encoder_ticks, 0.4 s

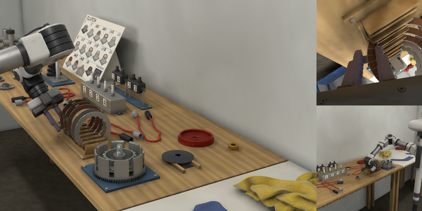R joints -13 106 -114 106 86 -105 -165, 587 305 53, 48 -52 -71, 88 28 38, 21. Torso joints 653. Base. Camera 541 -1226 648, 22 92 -33, 97 -23 1
1902,3260,746,3255,3029,853,167,21,653,0,0,2048

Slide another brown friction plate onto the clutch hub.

1908,3294,763,3260,3057,844,160,10,652,0,0,2048
